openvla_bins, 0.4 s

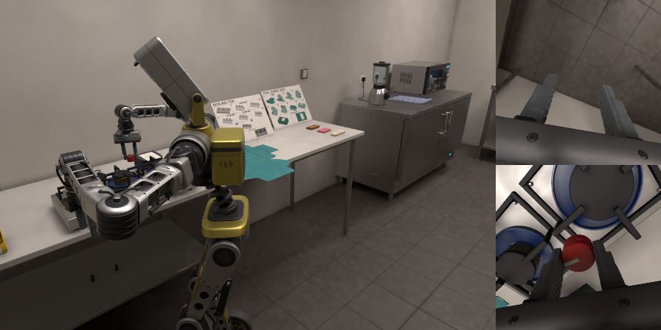R -541 -39 1571, 2 93 37, -98 9 -17, 35. L -474 188 1014, 3 93 37, 81 20 -56, 50. Base. Camera 702, -3 -93 -37

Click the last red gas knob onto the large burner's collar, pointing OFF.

144 144 85 126 8 79 0 128 128 128 128 128 128 116 128 128 128
